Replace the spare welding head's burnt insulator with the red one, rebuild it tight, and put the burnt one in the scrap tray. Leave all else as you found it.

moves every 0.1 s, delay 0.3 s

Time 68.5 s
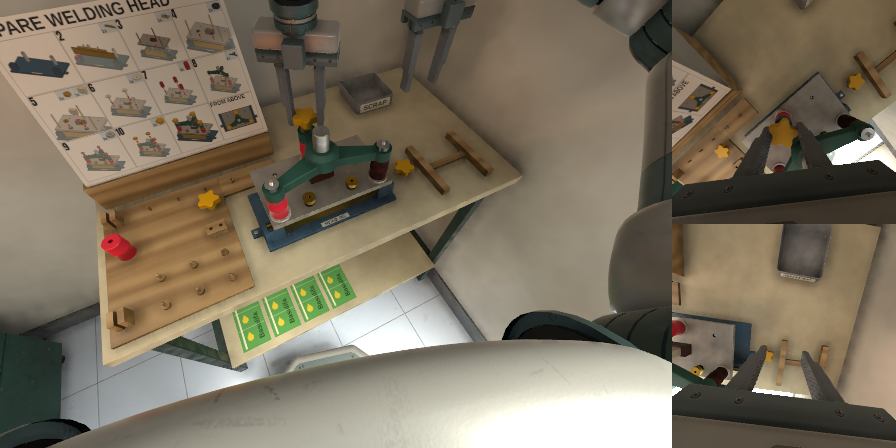C559 R546594397500600500589500545063e608539340 L484594365500600500600500500047e413515319

L498499500500426499500e511482495
L498499500500426499500
L498499499500426499500
L498499499500427500500e513482494
L498499499500444500500
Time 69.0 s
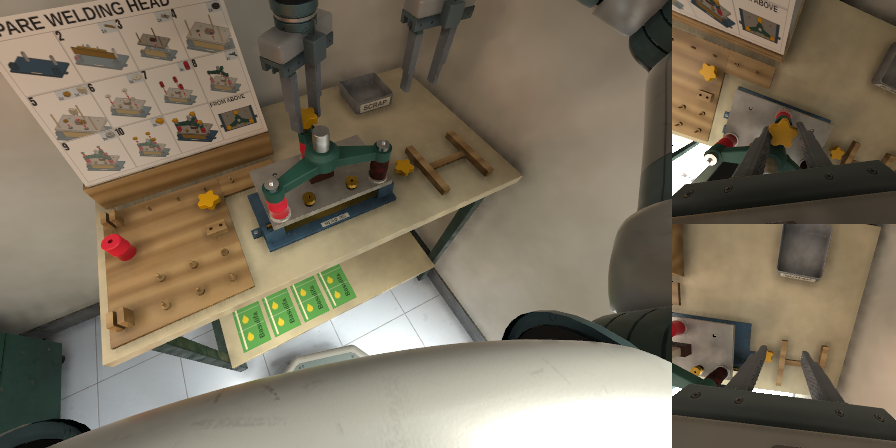C559 R545594397500600500589500545063e608539340 L484594365500600500547500588047e417507317

L499499499500467500500
L499499499
hold
hold
hold
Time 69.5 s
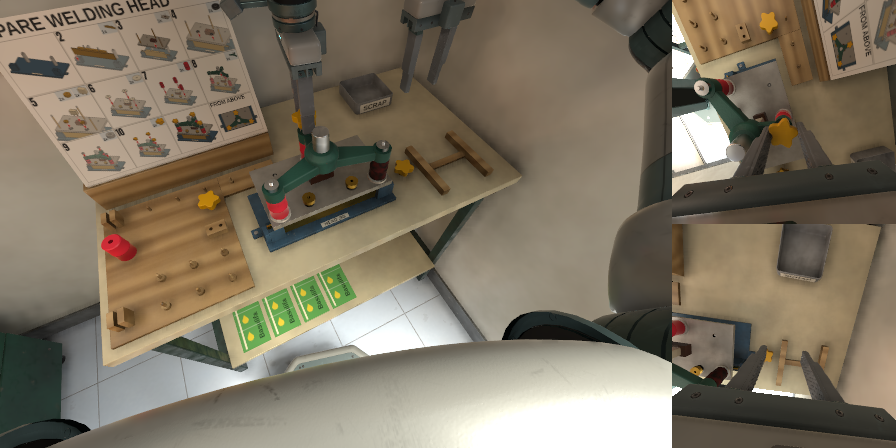C559 R545594397500600500589500545063e608539340 L484594365500600500468500595047e421499314

L499499499500500500516
hold
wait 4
L499499498500507500500
L499499498500528500500
L499499498500550499500e491518507
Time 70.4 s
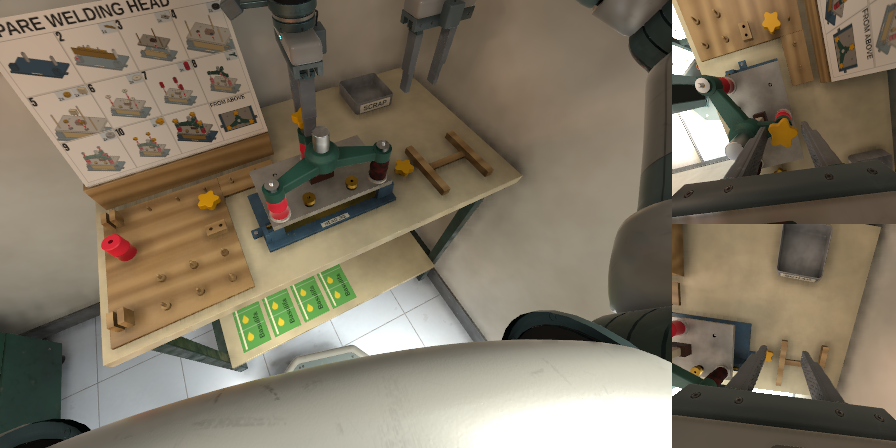C559 R545594397500600500589500545063e608539340 L484594365500600500466500594063e421499314

L499500499500564499500
L499500499500569499500
L499499499501570500500e490522508
L499499498501571500500
L499499498500571500500e494519507
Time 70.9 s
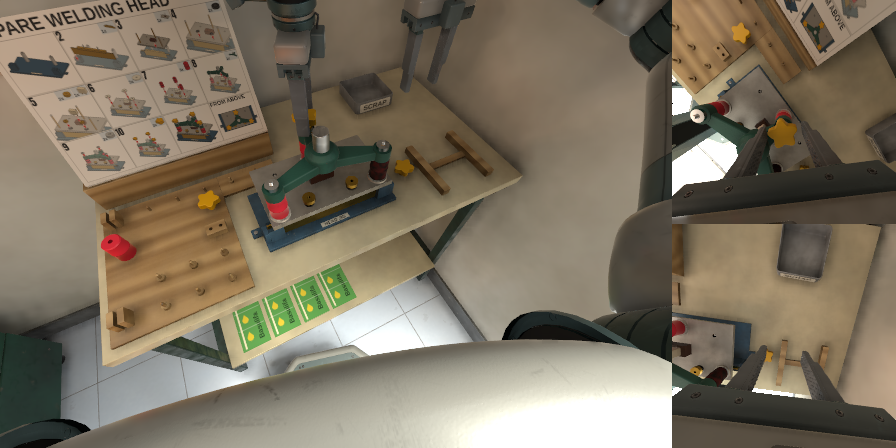C559 R545594397500600500589500545063e608539340 L484594365500600500512500599063e418503315

L499499498500571500500
L499499498500571500500
L499499498500571500500e496519506
L499500498500571500500
L499499499500571500500e498515504
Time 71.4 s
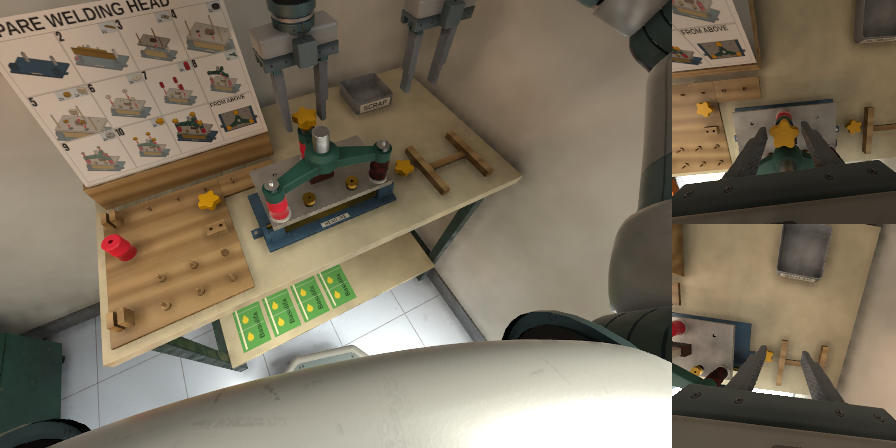C559 R545594397500600500589500545063e608539340 L483594365500600500592500540063e414511318

L499499499500571500500
L499499499501571500500
L499499498500571500500e498516504
L499499498500571500500
L499499498500571500500e501513504
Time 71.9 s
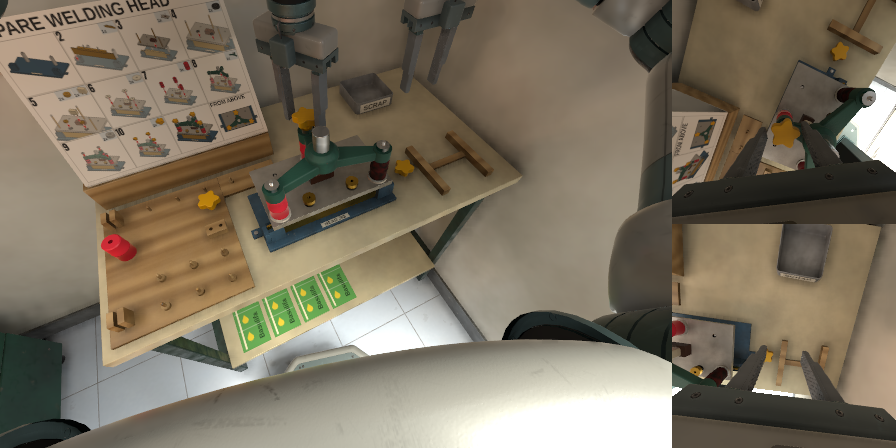C559 R546594397500600500589500545063e608539340 L484594365500600500586500449063e412518319

L499499498500571500500
L499500499501571500500
L499500498500571500500e500513503
L499499499500571499500
L499499498500571500500e500510502
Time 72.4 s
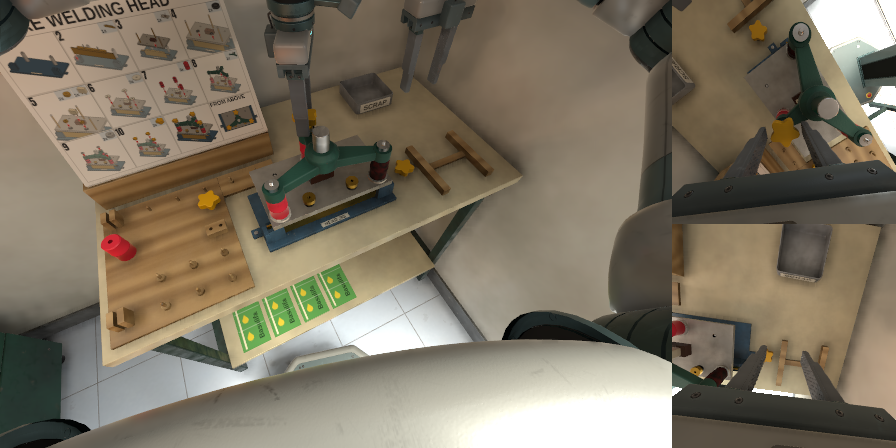C559 R546594397500600500589500545063e608539340 L483594365500600500489500401063e411524321

L499499498500571500500
L500499498501564500500
L500499498500543500500
L500499499500522499500
L499499499
